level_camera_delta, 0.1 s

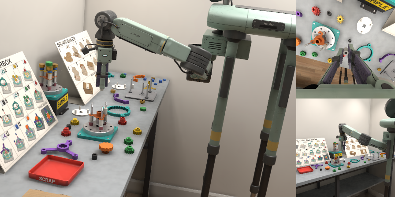R -134 435 1458, 1 100 1, -18 -1 98, 12. Base. Camera 600, 3 31 95, 99 -10 0

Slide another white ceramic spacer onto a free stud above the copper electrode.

R490503447499500500497
